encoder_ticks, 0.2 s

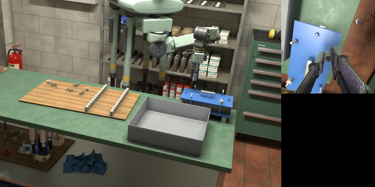R joints -74 104 67 124 65 100 63, 582 56 195, 0 -1 -100, -89 46 -1, 15. Torso joints 603. Base. Camera 1988 -1042 870, -80 43 -42, 45 89 7
1201,3230,2811,3454,2790,3184,2768,15,603,0,0,2048

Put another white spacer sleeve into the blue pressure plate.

1164,3216,2821,3460,2809,3187,2777,11,602,0,0,2048
